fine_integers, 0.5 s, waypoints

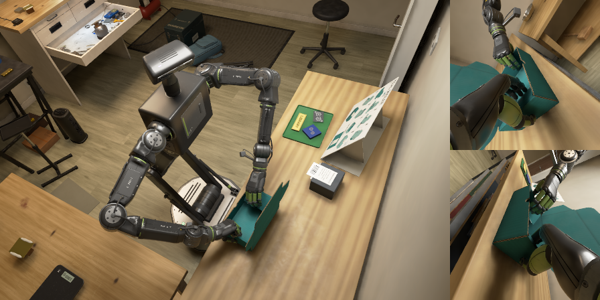R 444 -312 892, 54 7 -84, 21 96 21, 2, tips 10 30 123, 24 46 124, 7 49 126, -10 43 55, -22 41 50. L 447 -117 903, 32 -15 -94, 12 99 -12, 53, tips 14 -13 124, 21 -83 125, 4 -80 125, -12 -78 122, -27 -80 110. Base. Camera 751 -705 2138, -36 49 -79, 87 47 -11
44379,-31195,89168,3497,25571,1968,199,955,3038,12275,2361,4580,12422,695,4894,12635,-997,4340,5494,-2193,4134,5032,44683,-11716,90319,1439,28013,-1909,5341,1443,-1282,12420,2078,-8292,12520,425,-7956,12506,-1219,-7772,12182,-2743,-7960,10961,0,0,0

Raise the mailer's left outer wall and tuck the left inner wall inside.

44198,-31297,87793,3473,25734,1920,0,1830,6338,10813,1690,2868,11454,298,2764,11251,-997,4266,5606,-2148,4140,5049,44831,-11218,88900,1451,28038,-1902,3241,1653,-2800,12260,2088,-7407,12475,428,-7395,12457,-1216,-7350,12185,-2749,-7535,10960,-1,1,-4
